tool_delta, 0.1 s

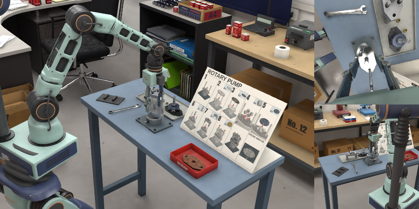R 2 888 1565, 0 100 1, 78 0 62, 58. Base. Camera 981, 1 49 87, 100 -2 0

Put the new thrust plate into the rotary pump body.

R500500501500500500515 B500500500
